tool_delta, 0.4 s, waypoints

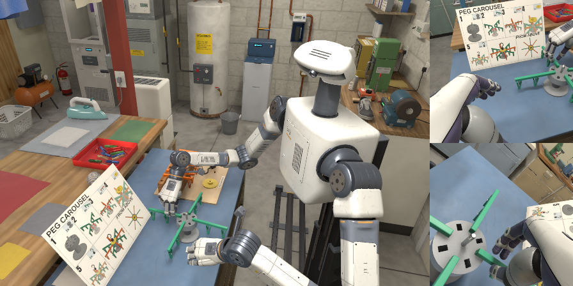R -165 902 969, -4 100 -2, -31 -3 -95, 14, tips 15 32 125, 24 61 125, 6 61 126, -10 43 56, -22 41 51. L -7 788 667, 8 87 49, 99 -1 -16, 96, tips 15 12 123, 21 -106 124, 4 -106 125, -13 -107 122, -28 -104 102. Base. Camera 1016, 0 51 86, 100 -1 0

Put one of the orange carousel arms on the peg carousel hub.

R473437476501500558505t500498500i500503500m500503500r500497508l500498506
